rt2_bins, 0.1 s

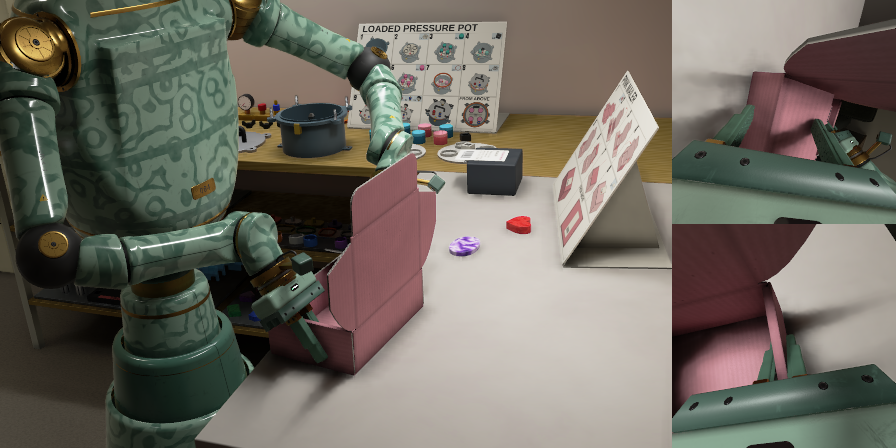R 474 -125 808, 56 1 -83, 4 -100 1, 9. L 464 101 867, 31 -62 -72, 5 -74 67, 80. Base. Camera 1154 -1006 1480, -54 75 -38, 83 55 -8

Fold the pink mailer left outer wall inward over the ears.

0 128 128 128 128 128 128 255 128 127 122 138 125 131 86 128 128 128
